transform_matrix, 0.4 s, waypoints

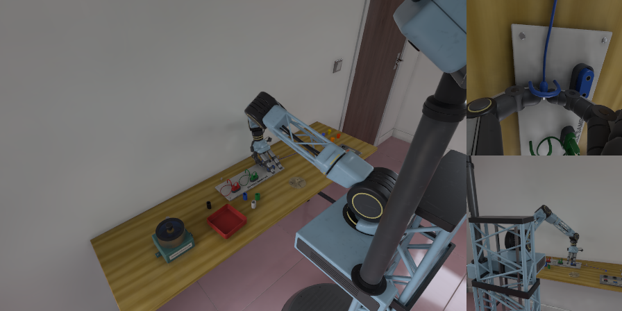R 783 -196 18, -21 0 -98, -98 0 21, 5, tips 0 -16 158, 30 124 157, 0 12 160, -30 125 157. Base. Camera -171 717 1051, 65 -48 -59, -62 -79 -5
matrix: 0.004 -0.977 -0.215 0.783 -1.000 -0.004 0.000 -0.196 0.000 0.215 -0.977 0.018; gripper: 0.005; thumb: 0.000 -0.016 0.158; index: 0.030 0.124 0.157; middle: 0.000 0.012 0.160; ring: -0.030 0.125 0.157
base: 0.000 0.000 0.000

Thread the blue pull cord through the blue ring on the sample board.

matrix: 0.003 -0.976 -0.218 0.782 -1.000 -0.004 0.000 -0.196 -0.001 0.218 -0.976 0.017; gripper: 0.000; thumb: 0.000 -0.014 0.156; index: 0.030 0.118 0.162; middle: 0.000 0.007 0.157; ring: -0.030 0.118 0.163
